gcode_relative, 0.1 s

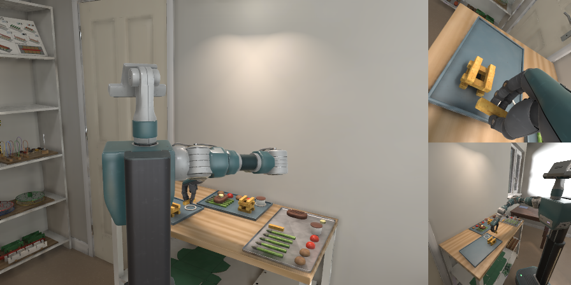R 475 -218 92, 1 2 -100, 86 51 2, 12, tips 15 33 125, 23 60 126, 6 60 126, -10 41 58, -22 41 53. Base. Camera -922 28 691, 95 -24 -22, -24 -97 3

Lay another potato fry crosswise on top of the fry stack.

G91 G1 X7.3 Y17.1 Z-1.5 A0.2 B0.0 C1.9 S0.0
